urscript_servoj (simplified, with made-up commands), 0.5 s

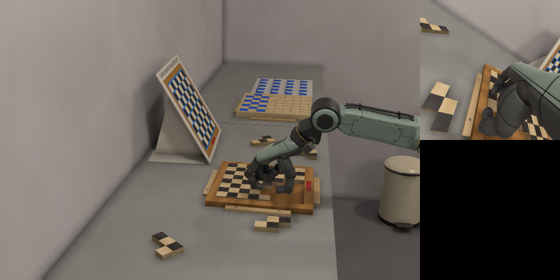R joints -32 -6 106 -10 -63 17, 483 232 54, 2 1 -100, 96 28 2, 19, tips 22 29 129, 23 83 130, 8 52 89, -13 48 79. Torso joints 826. Base. Camera -224 1290 660, 62 -71 -34, -75 -66 0
servoj([-0.5530, -0.1090, 1.8456, -0.1818, -1.0926, 0.3009])
rq_move(213)
set_thumb([0.022, 0.029, 0.129])
set_index([0.023, 0.083, 0.130])
set_middle([0.008, 0.052, 0.089])
set_ring([-0.013, 0.048, 0.079])
set_torso([0.826])
set_base([0.000, 0.000, 0.0000])

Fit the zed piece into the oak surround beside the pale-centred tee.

servoj([-0.8224, -0.0137, 1.7448, -0.5720, -1.3764, 1.0431])
set_ring([-0.013, 0.049, 0.079])
set_base([0.000, 0.000, 0.0001])
